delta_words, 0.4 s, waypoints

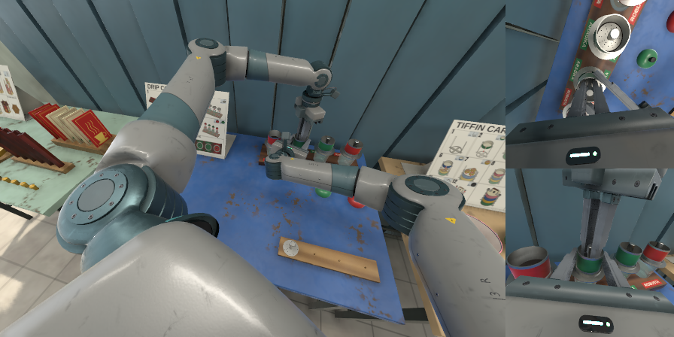R 208 473 577, 51 24 82, 85 0 -53, 57. L 206 470 573, 0 100 0, 32 0 -95, 15. Base. Head 44 49. Camera 597, 0 75 66, 100 0 0

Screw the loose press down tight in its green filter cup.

R right 0 tipaway 0 close 9 L left 1 down 1 away 1 cw 62 close 15 B500500500
